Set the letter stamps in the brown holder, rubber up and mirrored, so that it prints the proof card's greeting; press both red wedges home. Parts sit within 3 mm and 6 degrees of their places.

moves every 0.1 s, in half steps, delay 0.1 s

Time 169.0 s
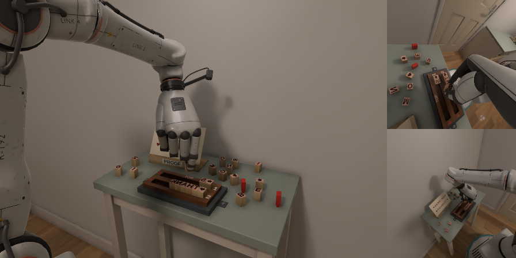C520 R492578406500599514513514402007t522547676i522585678m510564589r486561580l469560572e436489338

R442502500504566504500
R442502500504564504500
R450508500504554504500
R462516500504542504500
R477530501504524504500
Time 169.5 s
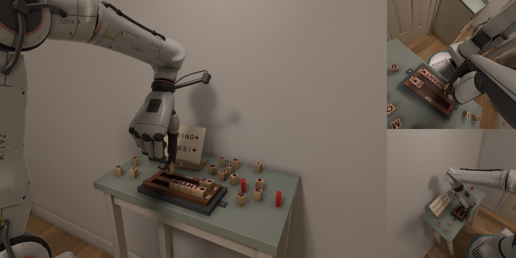C520 R478580407509598515458518411007t522547676i522585678m510564589r486561580l469560572e436490339

R490540499502510504500
R496534499
R499520499
R500508497
hold
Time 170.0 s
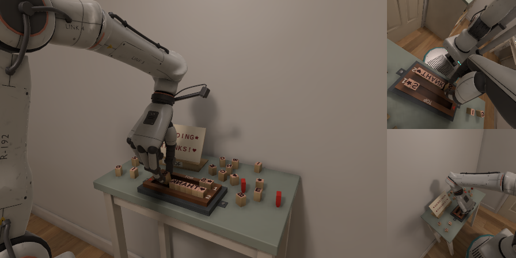C520 R476588407509598515451517415007t522547676i522585678m510564589r486561580l469560572e437490340

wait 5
R501500499
hold
hold
hold
R503500497
R507502496500500503500
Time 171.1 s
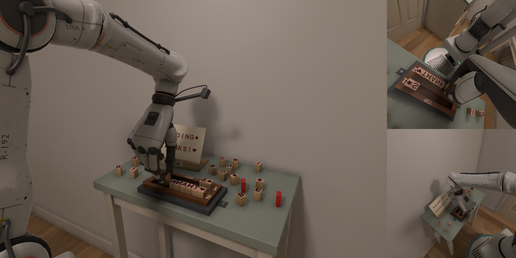C520 R476588407509598515451518414007t522547676i522585678m510564589r486561580l469560572e437490340

R508504494499502504500
R507506496
R503506494
R498506496499500501500
R500506500492500506500
